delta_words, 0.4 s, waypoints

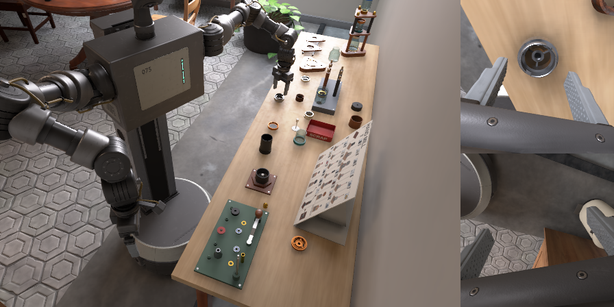R -239 803 483, 0 100 0, 17 0 -99, 110. L 301 976 1479, 0 100 0, 63 0 -78, 68. Base. Camera 1764, 2 70 71, 100 -3 0

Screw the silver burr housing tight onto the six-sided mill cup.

R right 0 L right 1 down 47 near 1 tipleft 1 B500500500
